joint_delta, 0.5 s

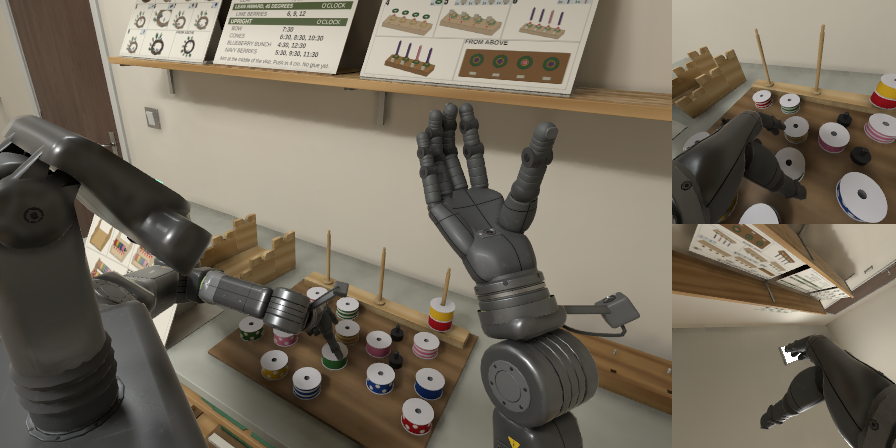R joints 53 13 -12 125 -95 21 -14, 367 -96 620, -7 7 99, 33 94 -5, 96, tips 15 -12 123, 21 106 124, 4 106 125, -13 107 122, -28 104 102. L joints 51 54 -63 131 22 -104 133, 446 252 78, 42 -21 -88, -45 -90 0, 92, tips 15 7 124, 23 -100 126, 6 -100 126, -10 -40 66, -22 -39 60. Torso joints 302. Base. Camera 39 -307 692, 53 73 -43, 82 -58 2

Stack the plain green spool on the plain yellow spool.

R500500500500499500501500t500500500i500500500r500500500l500500500 L482499491492481514507483t500489500i500510500m500511500r500500500l500500500
